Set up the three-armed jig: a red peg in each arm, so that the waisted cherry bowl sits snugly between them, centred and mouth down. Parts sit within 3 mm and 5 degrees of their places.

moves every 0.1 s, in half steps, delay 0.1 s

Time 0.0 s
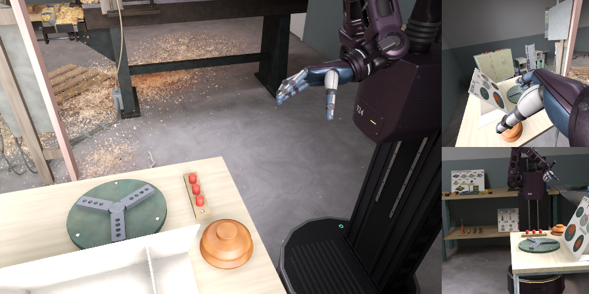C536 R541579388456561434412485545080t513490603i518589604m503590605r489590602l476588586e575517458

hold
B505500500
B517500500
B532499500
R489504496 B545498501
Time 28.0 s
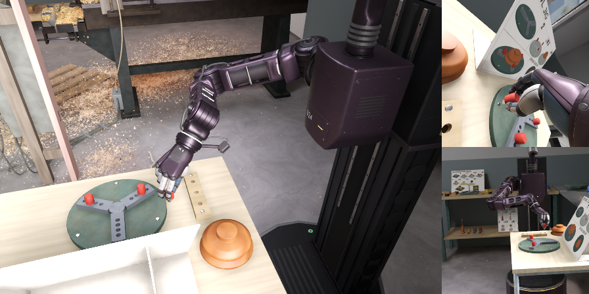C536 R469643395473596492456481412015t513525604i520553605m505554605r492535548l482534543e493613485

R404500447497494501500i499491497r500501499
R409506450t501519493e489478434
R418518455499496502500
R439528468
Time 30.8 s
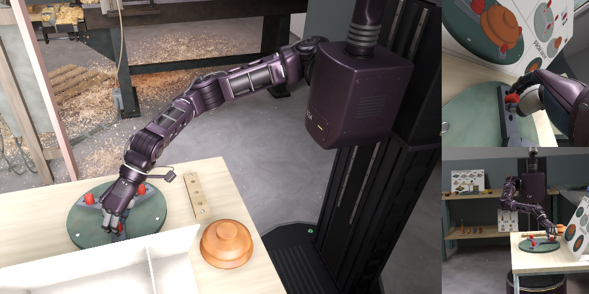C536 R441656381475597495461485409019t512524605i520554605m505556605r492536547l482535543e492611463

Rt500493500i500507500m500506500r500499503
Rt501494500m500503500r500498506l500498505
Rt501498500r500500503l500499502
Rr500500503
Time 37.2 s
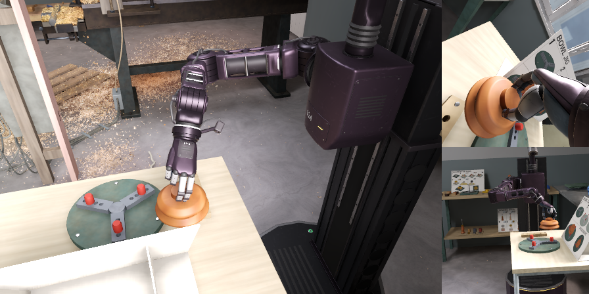C536 R476634390474596493509495401041t513511604i521565605m506565605r491536547l482535543e489599481

R381498526499516502500e497488495
R382498524500518500500
R385498520499516502500
R393502519501516503500
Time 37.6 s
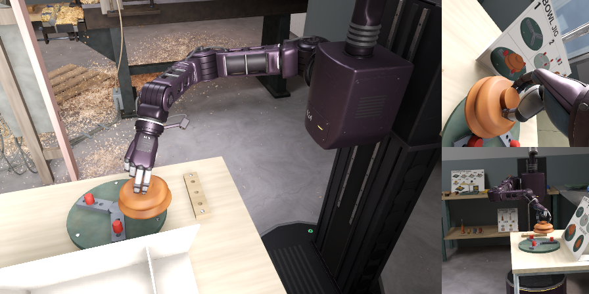C536 R453634395474596495498495400041t513511604i521565605m506565605r491536547l482535543e489598481

R422514515501512503500
R453522508
R482520503
hold
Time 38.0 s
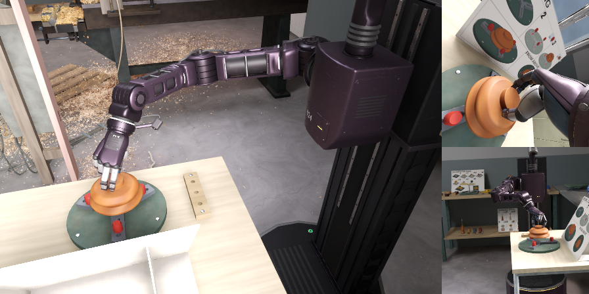C536 R436637399473596498490495401041t513511604i521565605m506565605r491536547l482535543e489599476

hold
Rt501525495
hold
hold
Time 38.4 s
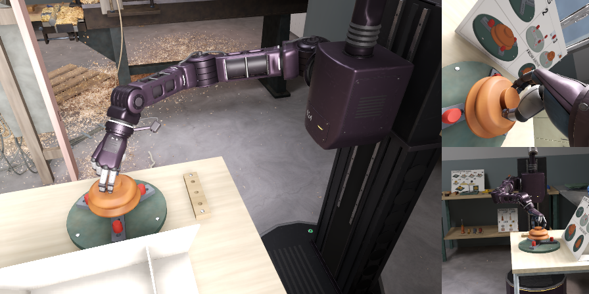C536 R436638399473596498490495401041t513511604i521565605m506565605r491536547l482535543e489599475

hold
R503496497
hold
hold
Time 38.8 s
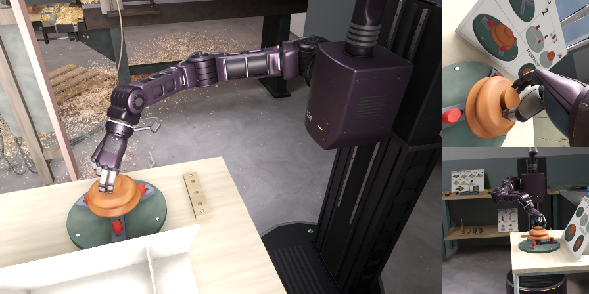C536 R436638399473596498490495401041t513511604i521564605m506565605r491536547l482535543e489599475

hold
R503508497501500498500
R502518494503500497500
R502526494
R503528497
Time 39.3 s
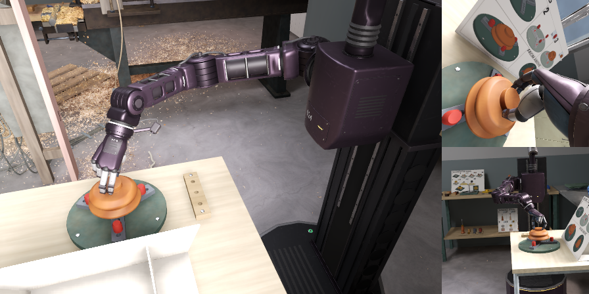C536 R436639399474596498490496401041t513511604i521564605m506565605r491536547l482535543e489600474

R503528499
R502522501
R503514499
hold
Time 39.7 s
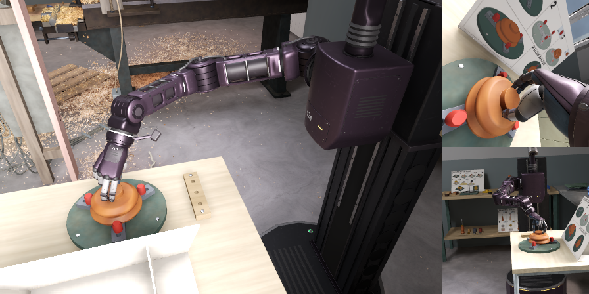C536 R436645398474597499490497401041t513511604i521564605m506565605r491536547l482535543e489603473

hold
Rt501513498i499494499m500494498
Rt500501500i501500500m500499500
Rt500498500i500502500m500502500
Rt500496500i500504500m500504500
Rt500491500i500511500m500511500r500500501l500500501
Rt500491500i499513500m500511500r500498505l501498503
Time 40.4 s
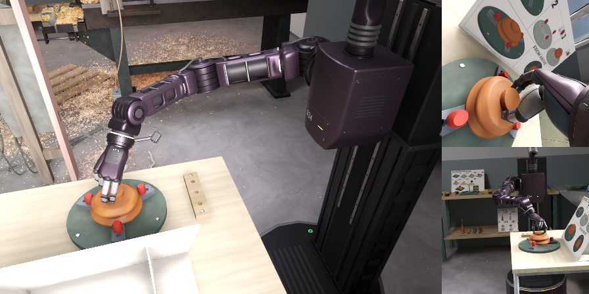C536 R436645398474597499490496401046t513508605i521566605m506567605r491536547l482535543e489603473

Rt500495500i499512500m500507500r500499504l501498505
Rt500500499i499503500r500498504l500499503
Rt500502500i500499500r500500504l501498503
Ri500497500r500500504l500499502
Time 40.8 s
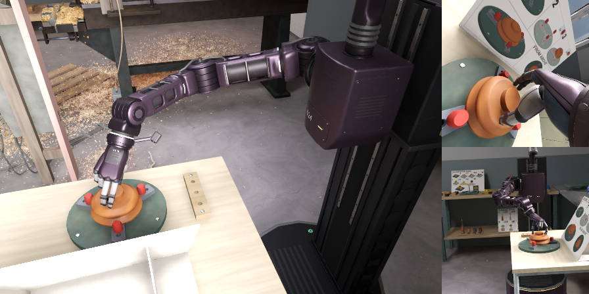C536 R436646398474597499490497401064t513501604i520579605m506576606r491534551l482534547e489603473

Rl501499502
hold
R503486499r500500501l500500501
R503464499l500500501
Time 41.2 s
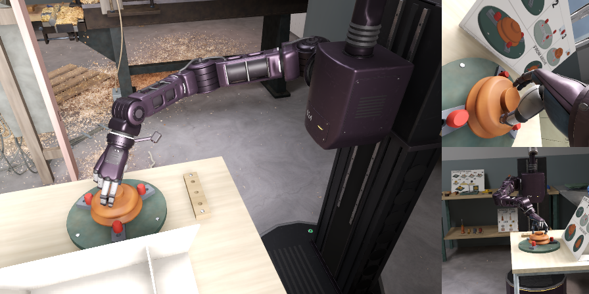C536 R436646398474597499490497401062t513502605i520577605m506576605r491534555l482532549e489603473

R509440505
R520424517499500502500e496462534
R537424535497500503500e501462565
R558440556496500505500e509470593
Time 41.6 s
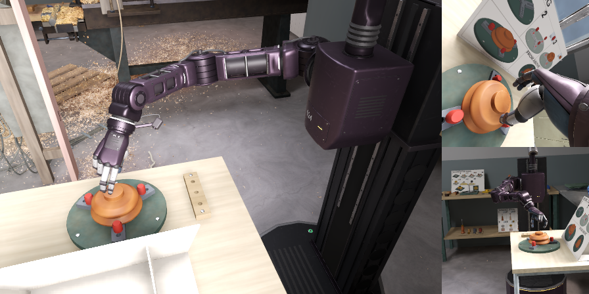C536 R438634400473596499490496401062t513502605i520576605m506576605r491534555l482532550e489598476

R571456568496500507500
R576464572498500508500
R568472563498500508500
R552480548
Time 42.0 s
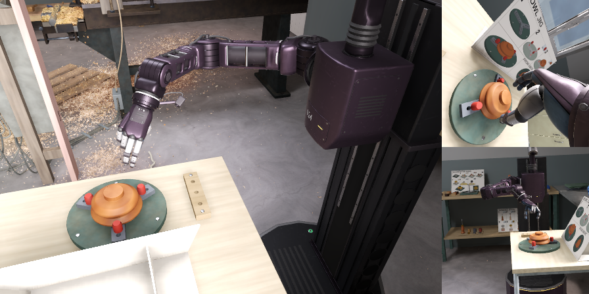C536 R451625413468595496490493401062t513502605i520576605m506576605r491534555l482532550e492594495

R533488529497500501500
R517494512
hold
hold
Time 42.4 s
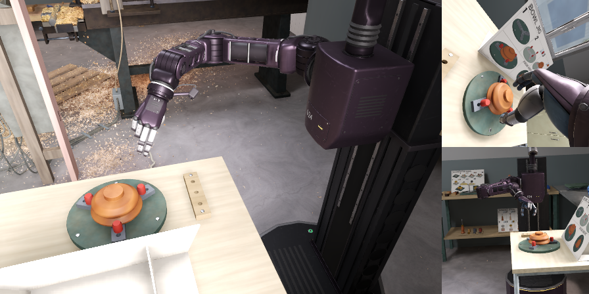C536 R456623418466594495490491401062t513502605i520576605m506576605r491534555l482532550e495593504

hold
hold
hold
hold
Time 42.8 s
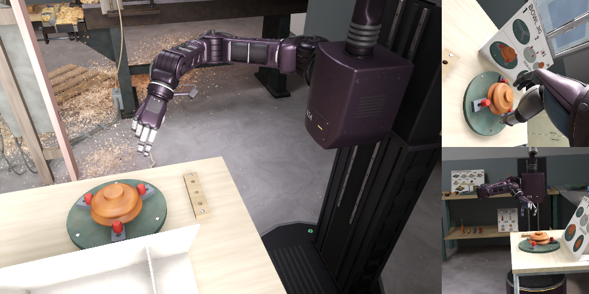C536 R456623418467594495490491401062t513502605i520576605m506576605r491534555l482532550e495593504

hold
hold
hold
hold
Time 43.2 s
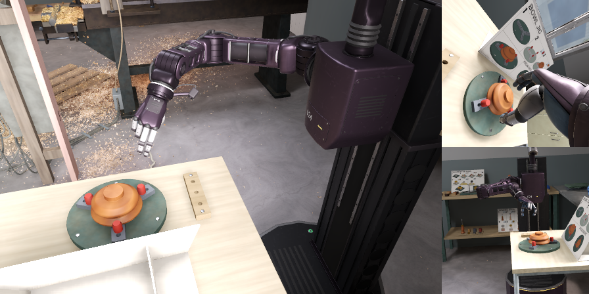C536 R456623418467594495490491401062t513502605i520576605m506576605r491534555l482532550e495593504

done
